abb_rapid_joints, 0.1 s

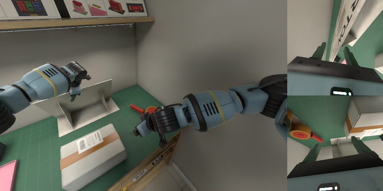R joints 109 28 -110 121 45 -52 70, 445 -3 193, 47 43 -77, -67 74 0, 100. L joints 102 31 -92 56 54 -93 155, 653 406 237, 17 56 -81, -73 -48 -49, 59. Torso joints 492. Base. Camera 134 -5 627, 78 -4 -62, -6 -100 0
T_ROB_R: MoveAbsJ [108.6,28.4,-110.3,121.2,45.1,-51.9,69.9], vmax, fine, tool0;
T_ROB_R: g_MoveTo 99.9;
T_ROB_L: MoveAbsJ [101.7,30.6,-91.5,56.4,54.2,-92.7,155.1], vmax, fine, tool0;
T_ROB_L: g_MoveTo 58.6;
Set_torso [491.6];
Set_base [0.0,0.0,0.0];

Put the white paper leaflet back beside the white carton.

T_ROB_L: MoveAbsJ [101.7,30.5,-91.5,56.3,54.1,-92.6,155.0], vmax, fine, tool0;
T_ROB_L: g_MoveTo 18.6;
Set_base [-0.1,0.2,0.0];
